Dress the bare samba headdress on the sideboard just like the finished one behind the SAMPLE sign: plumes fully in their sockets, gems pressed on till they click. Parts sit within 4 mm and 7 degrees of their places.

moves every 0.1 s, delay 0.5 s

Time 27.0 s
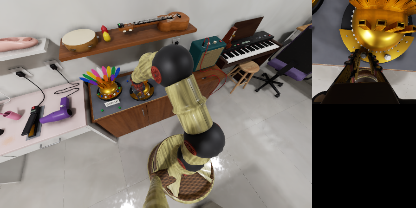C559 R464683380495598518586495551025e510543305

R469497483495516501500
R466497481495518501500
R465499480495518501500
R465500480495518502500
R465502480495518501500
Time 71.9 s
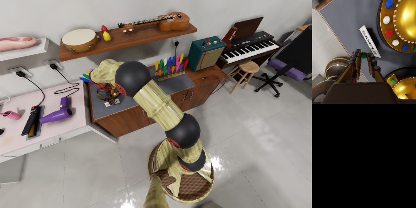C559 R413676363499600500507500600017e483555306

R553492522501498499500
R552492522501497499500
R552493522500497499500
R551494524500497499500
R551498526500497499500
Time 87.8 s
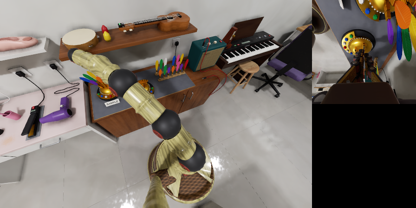C559 R424644397554581524461499592002e469572317

hold
hold
hold
hold
R502498500500500500510
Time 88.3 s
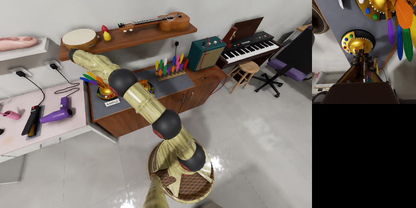C559 R424644397554581524461499592002e470572317

R502498500500500500509
hold
hold
hold
hold
hold
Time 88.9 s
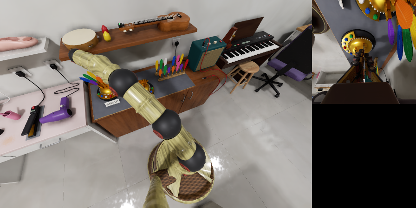C559 R424644397554581524461499592002e470572317

hold
R498492497
R495487496500500500515
R501488498501500501500
R513493502501500502500
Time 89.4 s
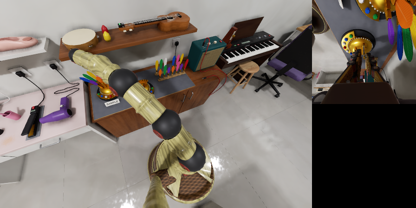C559 R424644397554581524461499592015e470572317

R529495508500499505500
R540496512500499507500
R547497515500499509500
R549498517500499509500
R549497519499499509500
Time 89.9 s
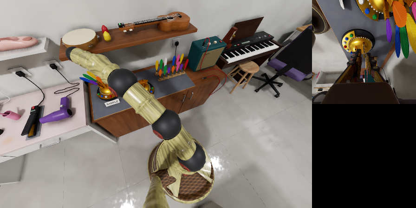C559 R424641397553581524461498592015e470571316

R549497519499499510500
R549496520499499510500
R549495520499499509500
R549496521499499509500
R549496522499500509500
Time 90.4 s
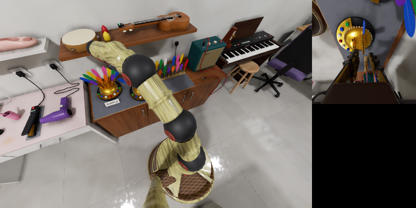C559 R446640405541588525459493591030e487556315

R549496521499500509500
R549496521499499509500
R549497521499499509500
R549497522499499509500
R549498522499499509500
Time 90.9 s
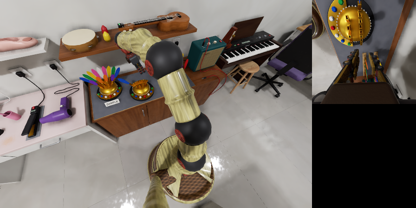C559 R471640417525594524459488591030e506546314

R548498523499499509500
R546499523499499508500
R542502523499500507500
R532508520499500506500
R521513515500500504500
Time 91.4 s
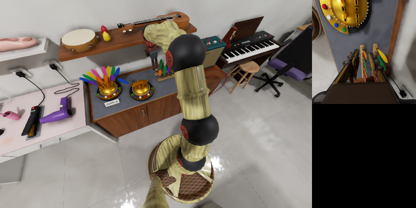C559 R496639429508597521460484590030e521543317

R510516509500500502500
R502517504
R499515502
R499513501
R500507500
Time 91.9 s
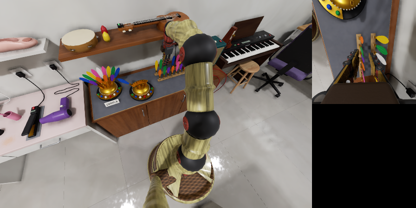C559 R517642441494598518462481591030e532547326

hold
hold
hold
hold
hold
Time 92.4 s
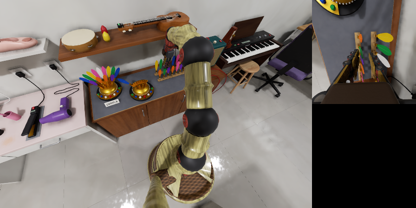C559 R518650443493598518462481591030e534552331

R499499499
R498499499
hold
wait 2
R500499498
R500500498500500500470
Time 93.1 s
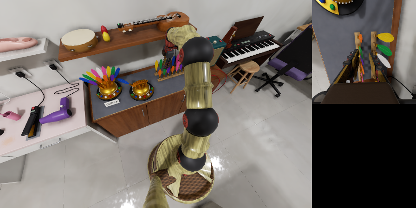C559 R518651443493598518462481590030e534552331

hold
hold
R500498499
hold
hold
hold
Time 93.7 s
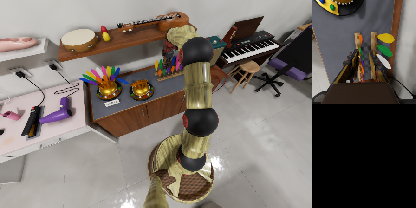C559 R517651443493598518462481590030e533552331

hold
R500498500501500500500
hold
hold
hold
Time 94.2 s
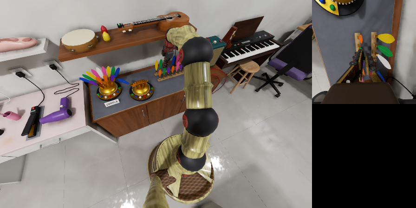C559 R517651443493598518462481591006e533552331

R499491500
R500483500
R500476500
R499474500
R498473494503500499500
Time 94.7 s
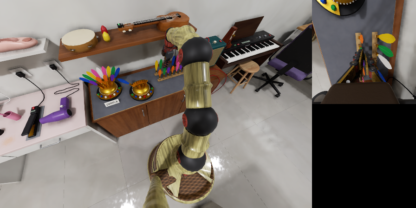C559 R517651443494598516462483591004e533553332

R497473484502500497500
R492477471500500493500
R483481464499501490500
R470487465498501489500
R460490470499501490500
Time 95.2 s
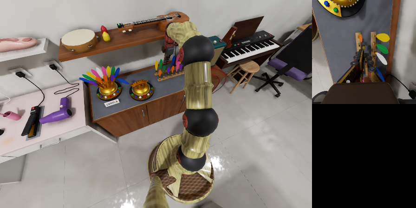C559 R517641442494598518462481591002e533549328

R454492475499500492500
R452492477499500494500
R452492479500501495500
R452492480500501495500
R452492480500500494500
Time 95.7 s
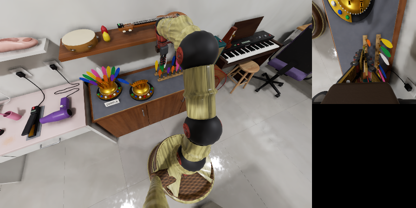C559 R508633428508598518461487591002e528541317

R452493481500500494500
R452494480501500495500
R452495480501500495500
R453495480501500495500
R452495481500501495500
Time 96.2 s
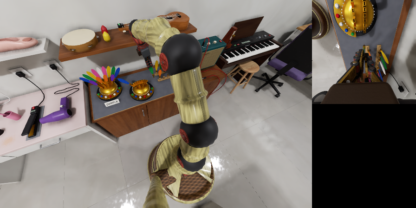C559 R480629415522596518460492591002e513541312

R452496482500501495500
R452497484500500495500
R455499487501500495500
R459501489500500496500
R470506493500500497500
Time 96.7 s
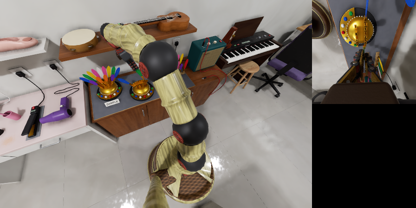C559 R456627406531593520460494591002e502544311

R482510497500500498500
R496512499
R504511501500500500500
R506506501
hold
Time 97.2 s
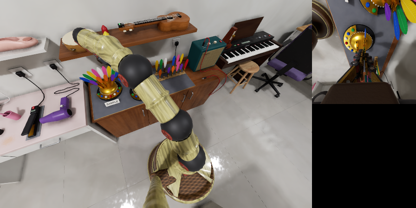C559 R432627398540590520460497592002e484555314

hold
hold
hold
R502498499
hold
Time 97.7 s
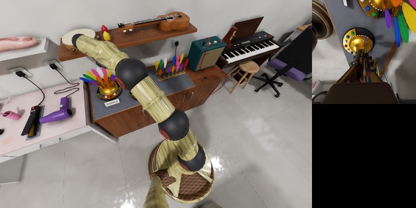C559 R430633398541589520460498592002e480560315

hold
R502498499
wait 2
R502499500
R503501501
R504503501
R504503501
R503503500
R504503500
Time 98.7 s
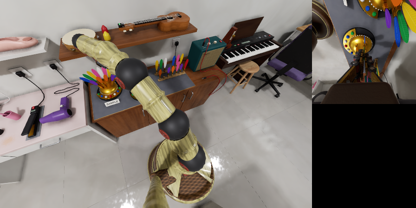C559 R430633398541589520460498592002e480560315

R504503500
R504503501
R503503501
R503503502
R504503502
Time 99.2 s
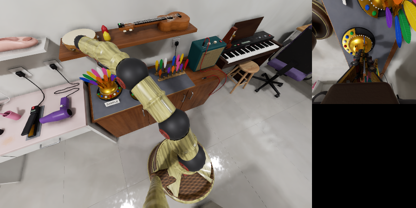C559 R431635399541589520460498592002e481560316

R504503502
R504503501501500500500
R504503501
R504503501
R504502501
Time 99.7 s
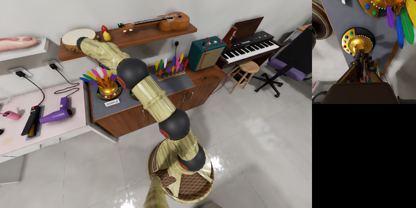C559 R432638400541589519460498592002e481560316

R504502501
R504504501
R504505501
R501498499
hold
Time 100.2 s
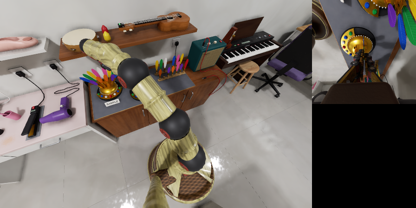C559 R434640401541589519460498592002e481561317

hold
hold
hold
hold
R502498500501500500510
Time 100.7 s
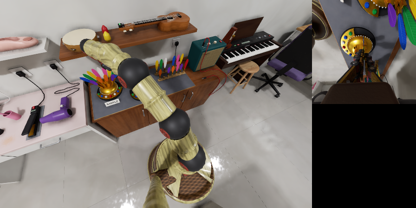C559 R434640401541589519460498592002e481561317

R502498500501500500509
hold
hold
hold
hold
hold
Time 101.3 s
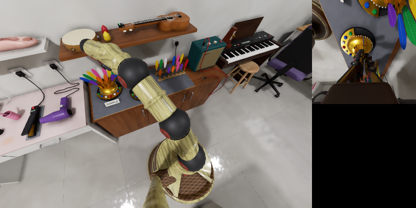C559 R434640401541589519461498592002e482560317

R501498499
hold
hold
R498492498
R495485496500500500519
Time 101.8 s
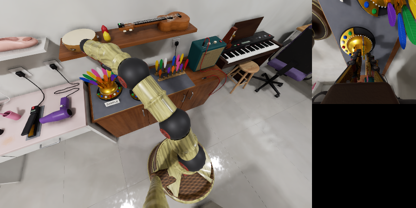C559 R434640401541589520460498592015e482560317

R494480496
R496480497
R506483501502499503500
R519488506504498506500
R533493514506498509500
R541499520506498511500
R544503526506498511500
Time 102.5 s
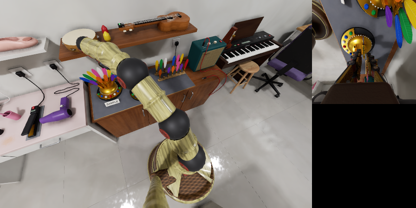C559 R432636400541589520460498592015e481560316

R544504529507497511500
R544504531507497511500
R544503531507498511500
R544503531507498511500
R544504532507497511500
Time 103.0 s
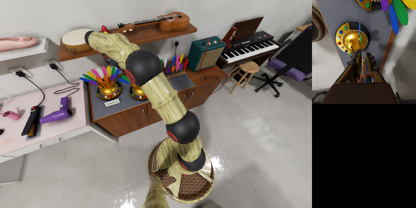C559 R443632406530591528459486590015e493549312

R544504532507497511500
R544504532507498511500
R544505532507498511500
R544506533507497510500
R542507534507497510500
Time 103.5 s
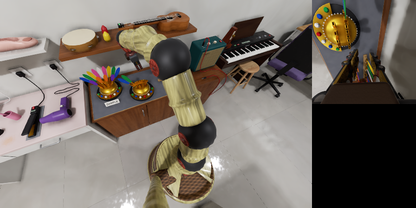C559 R465635423509591539460467585034e511542310

R539508533506498510500
R531511529505499508500
R520515525504499505500
R507516519503499503500
R499515513
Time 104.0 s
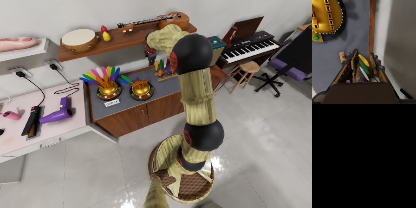C559 R487639441489586550464450579034e524541313

R496513509
R496511507
R497506504
hold
hold
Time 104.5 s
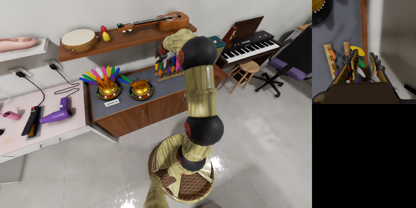C559 R500646455477580555468440574034e531548322

hold
hold
hold
hold
R500498499
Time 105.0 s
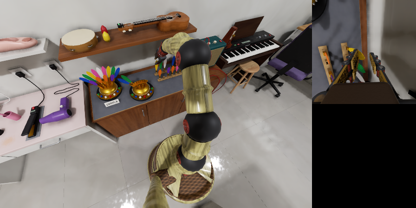C559 R499651459477580555468440573034e530551326

hold
hold
hold
R500499499500500500466
hold
hold
R501498499
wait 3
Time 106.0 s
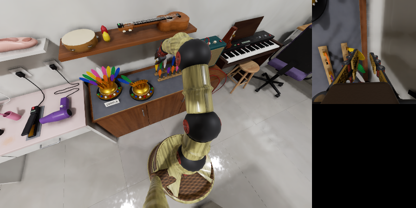C559 R498651459477580556468440573034e530551326

hold
hold
hold
hold
hold
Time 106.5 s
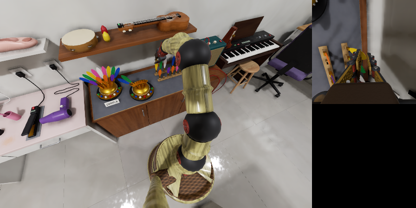C559 R498651459477580555468440574015e530551327

R500491501
R500484501
R499477501
R498475499
R493480490503500500500
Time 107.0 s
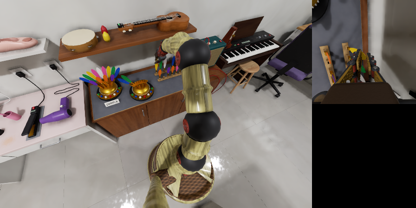C559 R499651459477581554468441574014e530551327

R487488479501501498500
R478492467498501495500
R472491460496501493500
R468487459494502493500
R465485461492502492500
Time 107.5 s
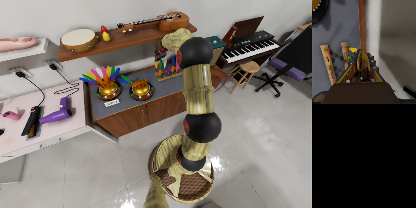C559 R498644458478581554468442575009e530549325

R463482464491502491500
R463481466491502491500
R462481466491502491500
R462481465491502491500
R462481466491502491500
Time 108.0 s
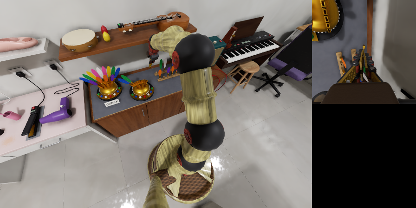C559 R485639440488586550464449578002e525541314

R462482466491501491500
R461483467490502491500
R460483469490502491500
R462485473491502491500
R466489478492502492500
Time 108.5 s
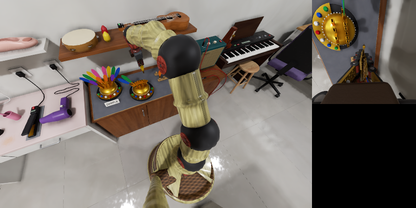C559 R465630421505593537460468586002e514539308

R474497485493501494500
R484505490494501495500
R495511496
R502512499
R504507499
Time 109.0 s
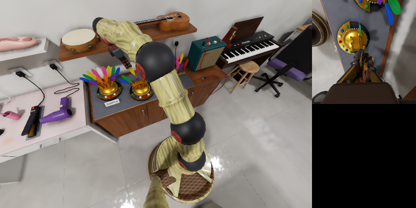C559 R445622406522595521460489591002e500544311

hold
hold
hold
hold
R503500499
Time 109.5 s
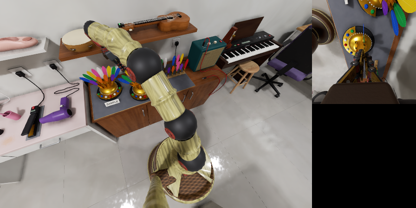C559 R440627402528595515461497592002e491551315

R504502499
R504503499
R503503500
R503503500
R503504500
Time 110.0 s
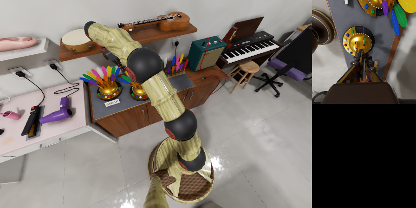C559 R440627402528595515460497592002e492551315

R503503501
R502503501
R502503502
R502504502
R502503502
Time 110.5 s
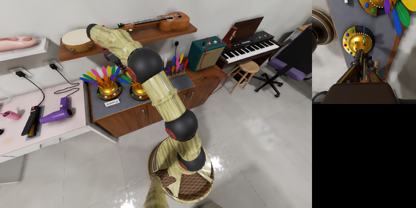C559 R440630403528595515460497592002e492551315

R502503502
R503503502
R503504501
R503504500
R503503500
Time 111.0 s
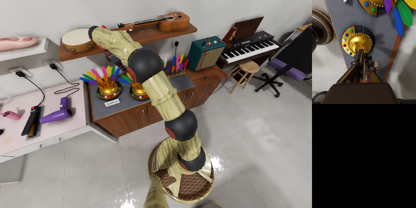C559 R441632404528595514461498592002e492552316

R503503500
R503505501
R501499500
hold
hold
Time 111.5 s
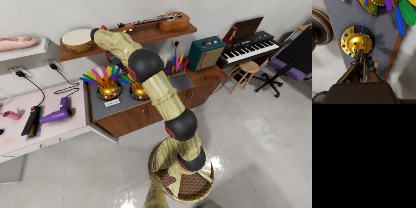C559 R442635405528595514461497592002e492553317

hold
hold
hold
R501499499500500500510
R501499499500500500509
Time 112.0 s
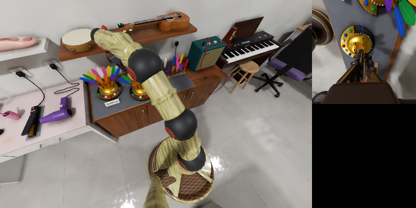C559 R442635405528595514461498592002e491553317

hold
hold
hold
hold
R501497499
hold
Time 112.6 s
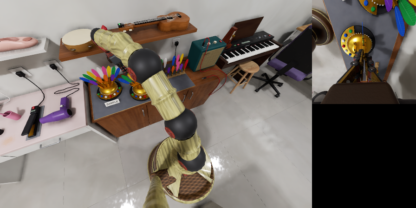C559 R441635405528595514461498592003e491553317

hold
hold
hold
R502498499
R503497499
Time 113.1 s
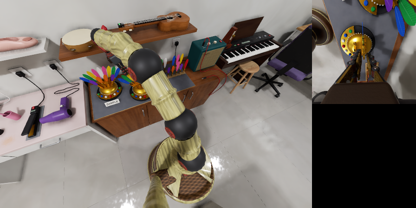C559 R441635405528595514461498592015e491553317

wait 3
R499492498
R498484498501500500515
R501480498501500501500
R509481499
R524486504500500502500
R537492509501500504500
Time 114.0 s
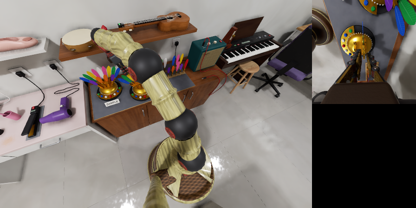C559 R442635405528595514461498592015e492553317

R547498513501499505500
R551501516501499505500
R551502519501500505500
R551503520501500504500
R550503522501500504500
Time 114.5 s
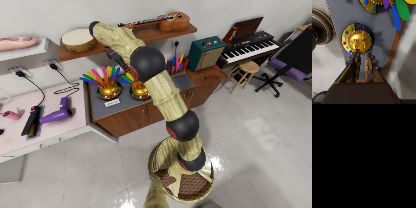C559 R446627405526595515461496592024e496549315

R550503522501500504500
R551503522501499504500
R551503522501499504500
R551503522501500504500
R550505522501500504500
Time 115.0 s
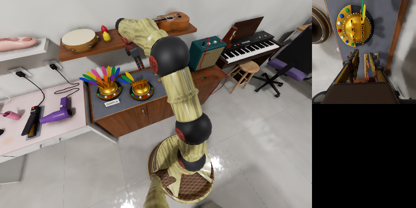C559 R473629416516597517460491591030e513542314

R550505522501500504500
R550505522501500504500
R551505522501500504500
R550506522501499504500
R550506522501499504500
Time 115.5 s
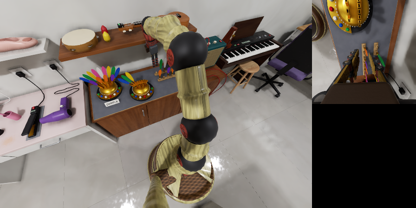C559 R499632428508598518461487591030e525542318

R549506523501500504500
R547507524501500504500
R544509524500500504500
R535513521
R525517517501500501500
